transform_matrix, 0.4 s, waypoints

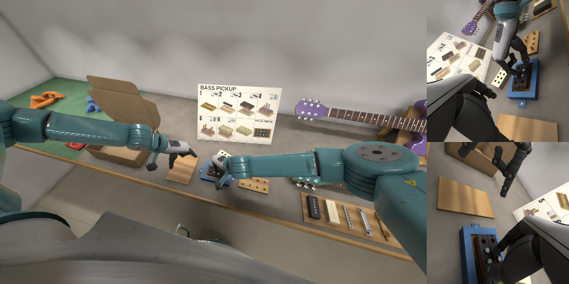R 414 83 875, 0 0 -100, 70 71 0, 7, tips 15 30 124, 15 62 125, 7 44 69. L 393 233 934, 1 0 -100, -71 70 0, 68, tips 15 10 124, 15 -103 125, 6 -43 74. Base. Head 16 50. Camera 113 21 1454, 61 18 -77, 27 -96 0
right matrix: -0.711 0.703 0.003 0.414 0.703 0.711 0.000 0.083 -0.002 0.002 -1.000 0.875; gripper: 0.007; thumb: 0.015 0.030 0.124; index: 0.015 0.062 0.125; middle: 0.007 0.044 0.069
left matrix: -0.700 -0.714 0.005 0.393 -0.714 0.700 0.002 0.233 -0.005 -0.002 -1.000 0.934; gripper: 0.068; thumb: 0.015 0.010 0.124; index: 0.015 -0.103 0.125; middle: 0.006 -0.043 0.074
base: 0.000 0.000 0.000
head: 0.278 0.877

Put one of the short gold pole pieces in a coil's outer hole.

right matrix: -0.711 0.703 0.003 0.421 0.703 0.711 0.000 0.056 -0.002 0.002 -1.000 0.887; gripper: 0.011; thumb: 0.015 0.028 0.124; index: 0.015 0.065 0.125; middle: 0.007 0.043 0.073
left thumb: 0.015 0.009 0.123; middle: 0.006 -0.043 0.075
head: 0.276 0.877
